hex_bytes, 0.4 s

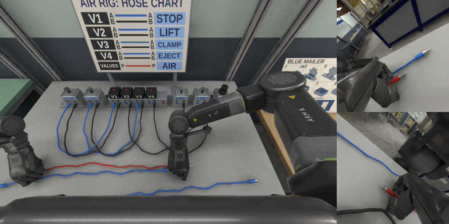R 54 569 120, 0 100 0, 3 0 -100, 9, tips 18 30 106, 18 64 108, 6 43 74, -10 40 66, -22 39 60. L -531 570 101, 0 100 -1, -28 1 96, 9, tips 18 -30 106, 18 -64 108, 6 -43 74, -10 -40 66, -22 -39 59. Base. Head 0 54. Camera 1426, 0 82 58, 100 0 0

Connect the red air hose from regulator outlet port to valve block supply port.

7F9809816800800800E638008008007F680F7FB8008008008008008008008008008058028027F97F9801E7E80080080080580D80D800800800800800800800800800800800800800800
